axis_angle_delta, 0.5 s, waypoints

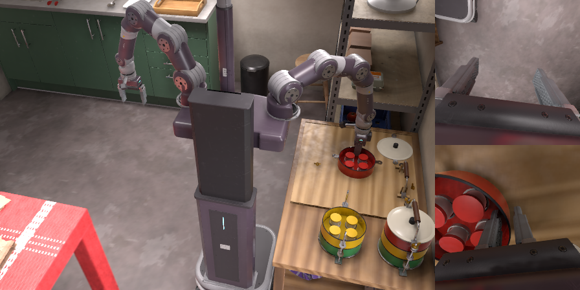R 298 -517 38, 0 0 -100, 100 0 0, 24. L 173 528 267, 0 0 -100, 0 100 0, 94. Base. Camera -1248 -347 1396, 71 24 -67, 27 -96 -5

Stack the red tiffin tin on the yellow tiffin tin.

right position: 0.0 0.1 -0.7; rotation: -0.89 -0.42 0.18 0.3
left position: 0.0 0.1 0.0
base: 0.0 0.0 0.0
